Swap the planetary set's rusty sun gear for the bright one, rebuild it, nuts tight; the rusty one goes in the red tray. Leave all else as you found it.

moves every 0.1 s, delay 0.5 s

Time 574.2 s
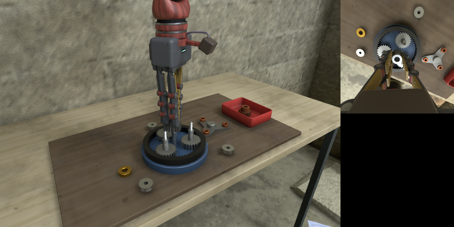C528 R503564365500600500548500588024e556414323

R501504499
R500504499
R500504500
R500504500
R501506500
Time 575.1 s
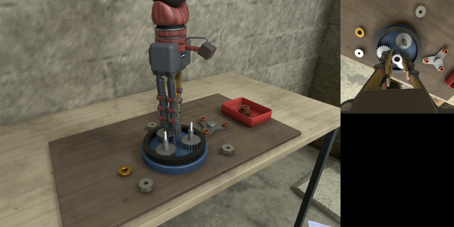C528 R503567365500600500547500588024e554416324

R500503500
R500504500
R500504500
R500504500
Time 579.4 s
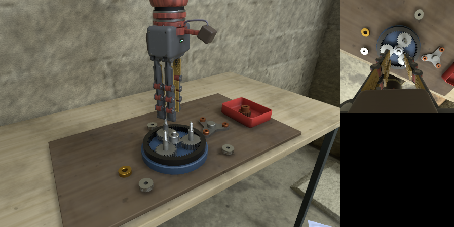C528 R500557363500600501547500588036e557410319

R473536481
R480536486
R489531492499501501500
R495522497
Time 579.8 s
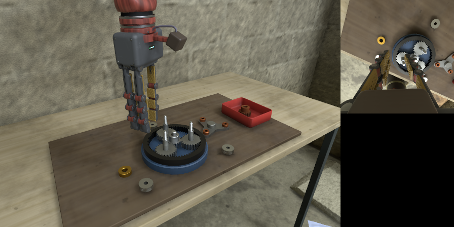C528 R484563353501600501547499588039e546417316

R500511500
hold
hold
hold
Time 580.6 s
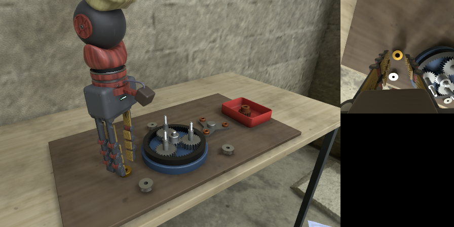C528 R475580346501600500548500588039e534429317

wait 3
R501504501
R502510501
R502513500
R501511500
R501506500
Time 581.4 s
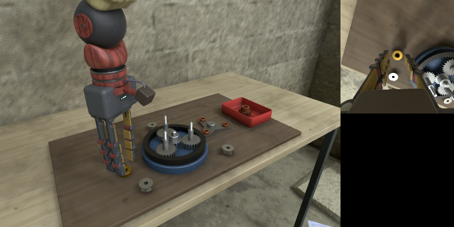C528 R475580347500600500548500588039e534429317

hold
R501497501501500501500
R501497501501500501484
R501499500
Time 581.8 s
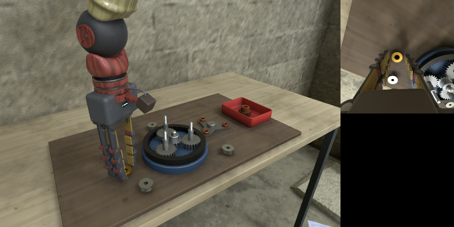C528 R475586347501600500548500588039e532433318

hold
hold
hold
hold
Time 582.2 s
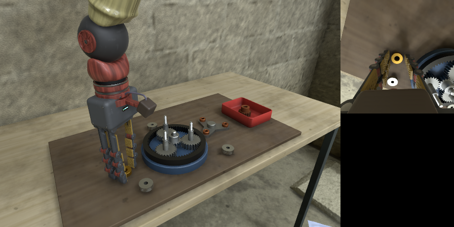C528 R475586347500600501548499588039e532433318

hold
hold
R501498500500500500493
R501498500500500500504
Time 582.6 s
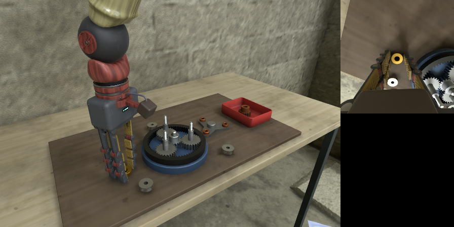C528 R475586347500600501548499588029e532433318

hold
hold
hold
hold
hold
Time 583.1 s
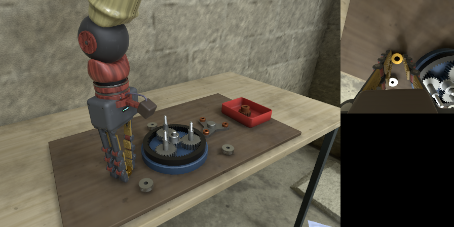C528 R475586347500600501548499588028e532433318

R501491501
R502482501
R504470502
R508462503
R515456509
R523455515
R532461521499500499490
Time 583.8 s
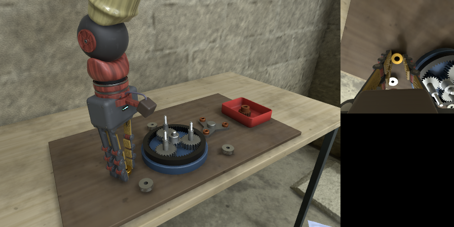C528 R474583347500600501548499588028e533431317

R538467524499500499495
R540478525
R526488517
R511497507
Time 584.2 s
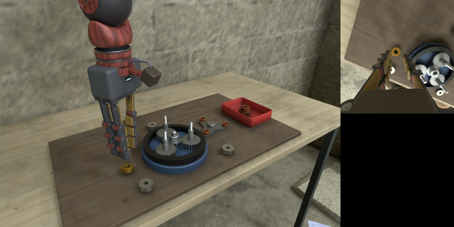C528 R481565351499600501548500588024e542420316

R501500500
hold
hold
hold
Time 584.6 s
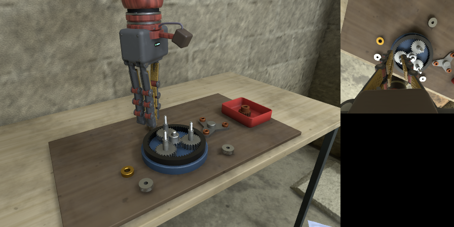C528 R493558359499600500548501588019e553412318

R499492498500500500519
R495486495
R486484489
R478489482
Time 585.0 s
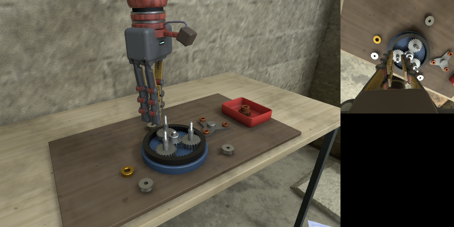C528 R493559359500600500548500588020e553412318

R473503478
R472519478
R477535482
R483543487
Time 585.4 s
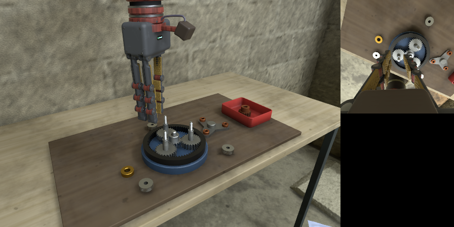C528 R491555357500600500548500588039e553411316

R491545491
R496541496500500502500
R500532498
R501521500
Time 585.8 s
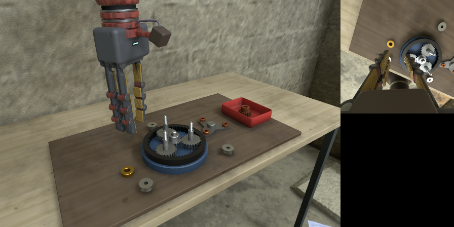C528 R479561349501600500548499588039e544417314

R501510500
hold
hold
hold
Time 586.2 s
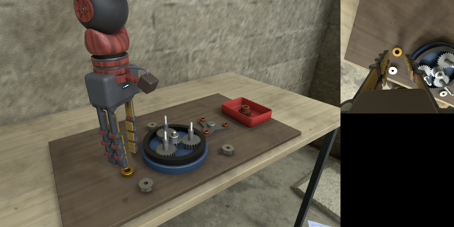C528 R476579346500600500548500588039e536427316

hold
R501503502
R500508503
R500511502
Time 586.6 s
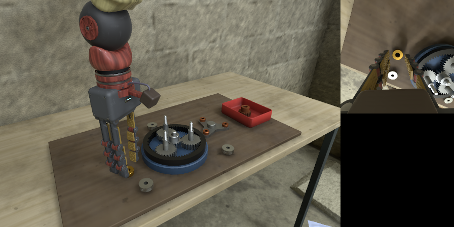C528 R476581346500600500548500588039e535429317

R500510501500500500483
R501506500
hold
hold
hold
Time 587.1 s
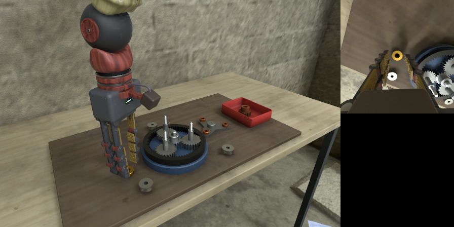C528 R476583346500600500548500588039e534431318

hold
hold
hold
hold
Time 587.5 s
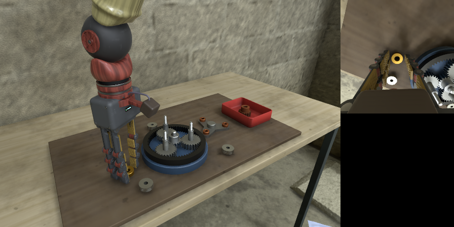C528 R476586346500600500548500588039e533432318

R501499501500500500493
R501499501500500500504
hold
hold
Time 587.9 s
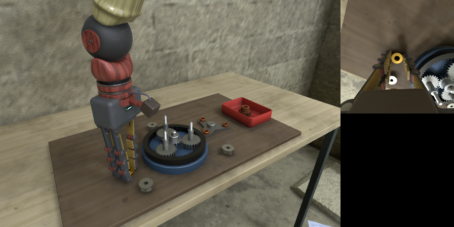C528 R476586346500600500548500588028e533432318

R501492500
R501483500
R501469500
R503459501
R509452505
R516451510
R525455516
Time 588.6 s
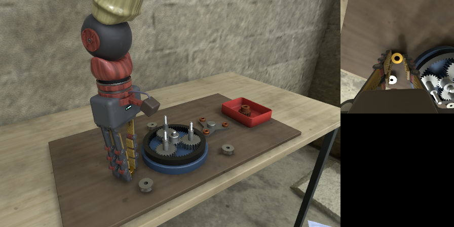C528 R476582347500600500548500588028e534431317

R532462522
R539472527
R542480529
R541490527
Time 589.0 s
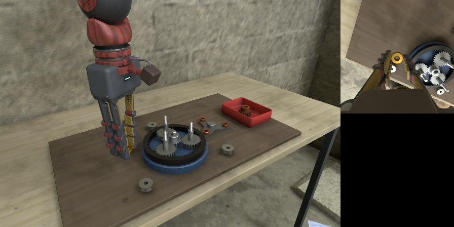C528 R480564349499600500548500588028e542419315

R535497523
R525506516
R514513509
R506524503
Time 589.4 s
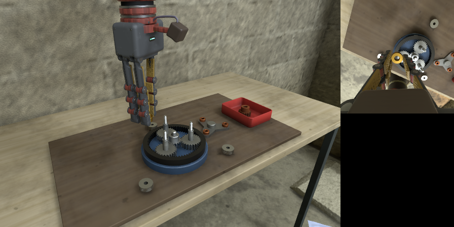C528 R495554359499600500548501588028e555410317

R502530500
R501529499
R501520500
R501509499
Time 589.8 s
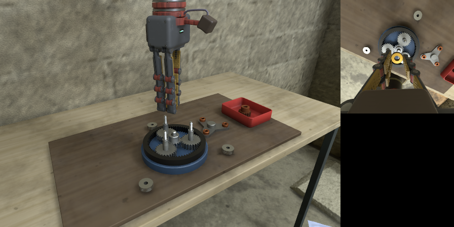C528 R503556365500600500548500588028e559410320

R501502499
hold
hold
hold
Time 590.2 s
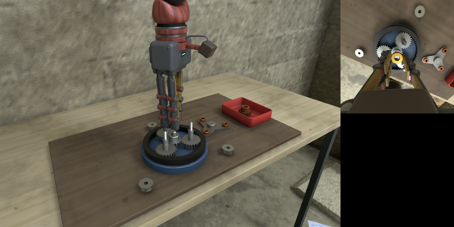C528 R503568365501600500548500588028e554416324

R501498500
hold
hold
R501498499
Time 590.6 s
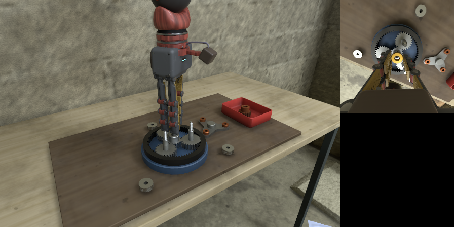C528 R503568365500600500548500588028e554416324

hold
R501498499
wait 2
R501500499
R501502499
R501503499
R501504500
R501504500
R501504500
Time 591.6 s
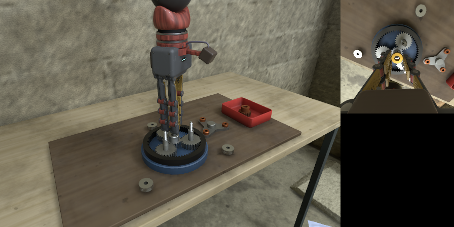C528 R503568365500600500548500588028e554416324

R500503500
R500504500
R501503500
hold
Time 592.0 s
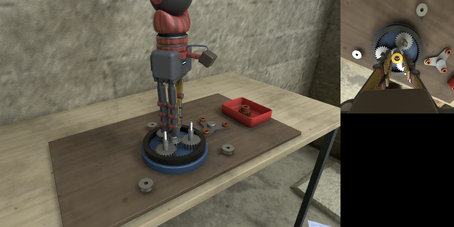C528 R504571365500600500548500588028e553418325

R501498500
hold
hold
hold
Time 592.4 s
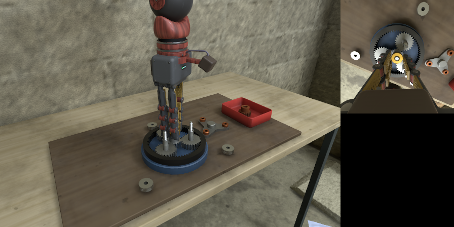C528 R503572365500600500548500588028e552419326

hold
hold
R501498500500500500510
hold
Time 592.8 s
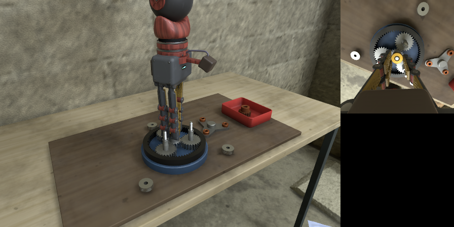C528 R503572365500600500548500588028e552419326

hold
hold
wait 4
R501490499
R501480499
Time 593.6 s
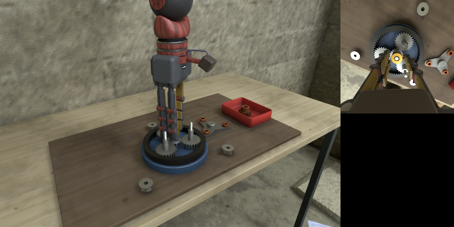C528 R503572365500600500548500588038e552419326

R501470500
R504468501500500500494
R511475509
R521487519
R532501530
R539510537
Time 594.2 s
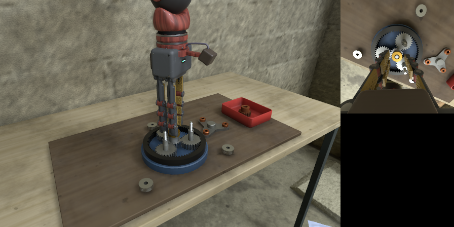C528 R504564365500600500548500588038e555415323

R542518539
R541522538
R537527533
R531530527
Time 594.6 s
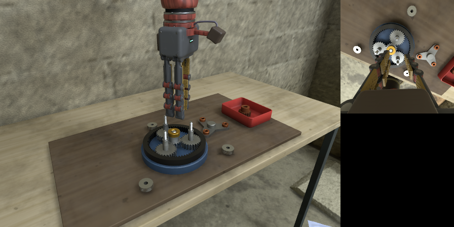C528 R512561374500600499548501588034e561411325

R521528517
R510522509
R503511501
R501503498
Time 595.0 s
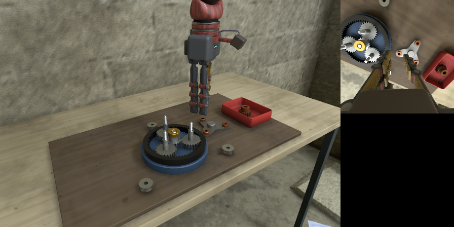C528 R526569387500600499548501588032e566417336

hold
hold
hold
hold
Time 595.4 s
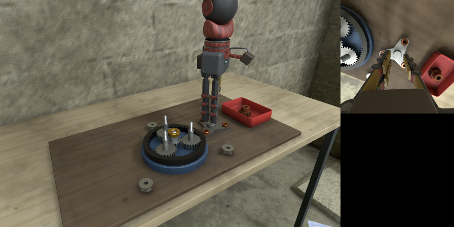C528 R531579392500600499548501588032e566423343

R500499499
R500499498
hold
hold
hold
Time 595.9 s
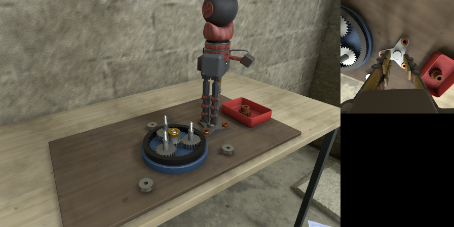C528 R532579392500600500548500588032e566423343

R500503499
R500508499
R500511499
R500509500501500500485
R501505499
R501501498
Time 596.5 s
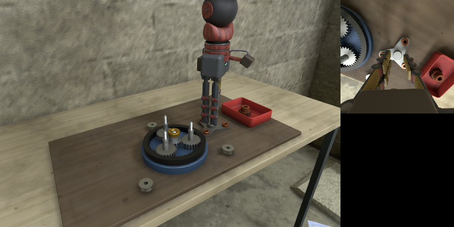C528 R531579392500600500548500588032e565423343

hold
hold
hold
hold
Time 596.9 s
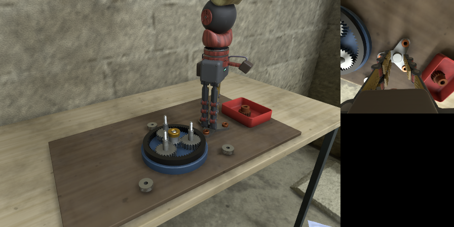C528 R531583392500600500548500588032e564426345

hold
hold
R500493499500500500490
R500486499
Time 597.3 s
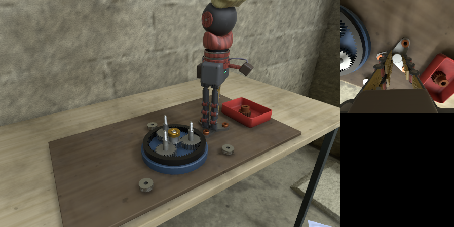C528 R531584392500600500548500588025e564426344

R499476498
R497469496
R492461492
R487460486
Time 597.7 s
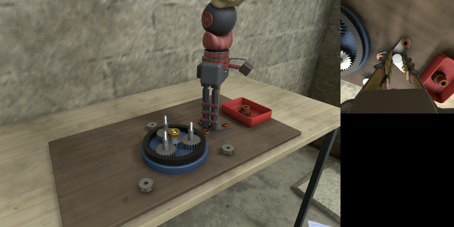C528 R532583392500600500548500588025e564426344

R480463480
R475469475
R471476471
R469481470
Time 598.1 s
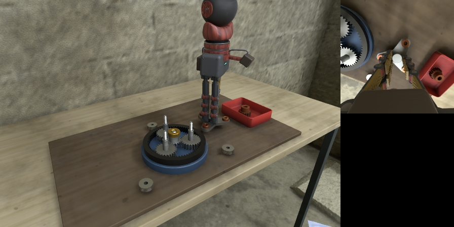C528 R530573391500600500548500588025e567419339

R468487469
R469491470
R472496472499500501500
R477499476
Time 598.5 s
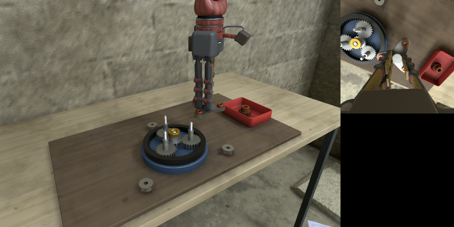C528 R522562383501600501548499588025e565412330

R484502483
R490504489
R496503494
R499500498
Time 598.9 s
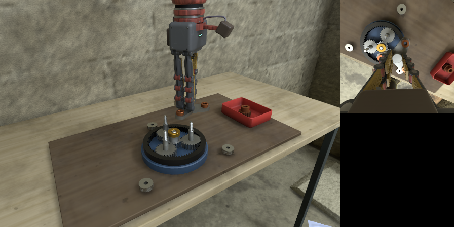C528 R510558371501600501548499588025e561410323

hold
hold
hold
hold
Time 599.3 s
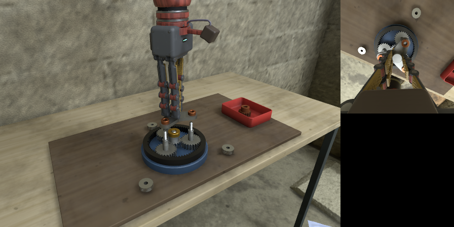C528 R503560365500600500548500588025e557411321

R501497500
hold
hold
R501499500
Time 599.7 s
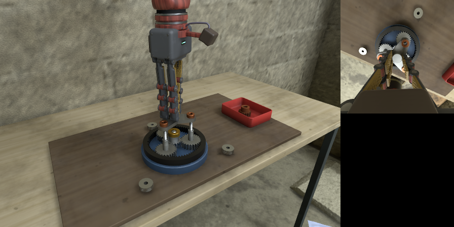C528 R503560365500600500548500588025e557411321

R501501500
R502503500
R501503500
R501503499
R501502499
R501503500
R501503500
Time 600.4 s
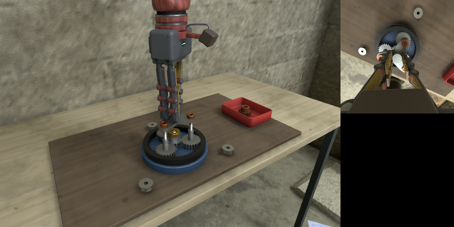C528 R503561365500600500548500588025e557412322

R501504500
R501503500
R500503500
R500503500
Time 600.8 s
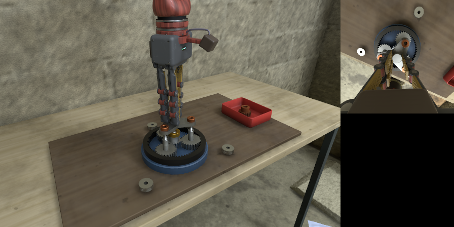C528 R503563365500600500548500588025e556413322

R501504500
R501503500
R501502500
hold
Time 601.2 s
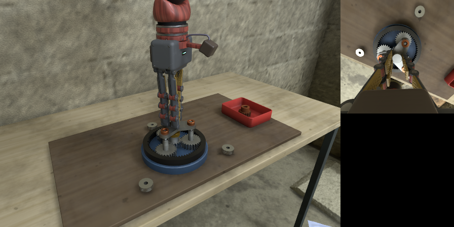C528 R503565365500600500548500588025e555415323

hold
R501500500500501500510
R501499500500501500508
hold
